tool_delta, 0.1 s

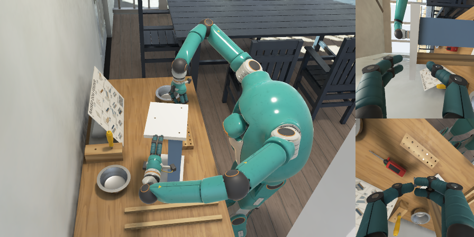R 36 1027 1209, 0 100 0, 70 0 -71, 0, tips 0 -10 129, 12 8 130, -12 6 129. L -44 915 824, 10 0 100, 0 100 0, 49, tips 0 33 145, 12 -33 147, -12 -32 147. Base. Camera 1283, 2 68 73, 100 -4 0

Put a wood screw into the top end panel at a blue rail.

R479520458500500501500t500501499i500498499m500500500 L500500500500500500499t500500500i500500500m500500500 B500500500
